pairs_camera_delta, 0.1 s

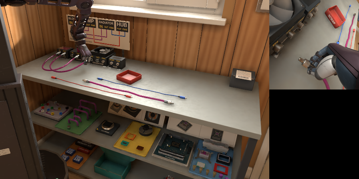R -318 -173 1452, -33 77 55, 81 53 -25, 7, tips 12 28 104, 21 47 106, 5 48 105, -9 36 47, -18 35 43. Base. Camera 592, 2 -88 -48

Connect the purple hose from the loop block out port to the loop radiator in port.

position x=+7 y=-6 z=+26 rotation rx=+0.1 ry=-2.4 rz=-0.5 grip=-7 thumb thumb_x=+7 thumb_y=+41 thumb_z=-25 index index_x=-6 index_y=-24 index_z=-13 middle middle_x=-1 middle_y=-20 middle_z=-12 ring ring_x=+0 ring_y=+0 ring_z=+0 little little_x=+1 little_y=-1 little_z=+1 | base forward=+0 left=+0 turn_left=+0.0
